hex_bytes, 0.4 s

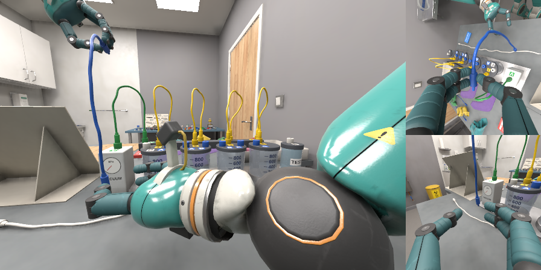R -126 108 211, -82 16 55, 55 -1 83, 39, tips 0 -29 146, 12 28 146, -12 28 147. L -258 -181 382, 70 72 0, -69 67 -27, 8, tips 0 13 144, 12 -11 146, -12 -12 146. Base. Camera 241, 0 14 99, 100 0 0

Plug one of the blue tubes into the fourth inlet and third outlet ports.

7766EC8798F37F37FEB0180080080080080080080080080083B73772281D7F87F3FF9800800800800800800800800800800800800
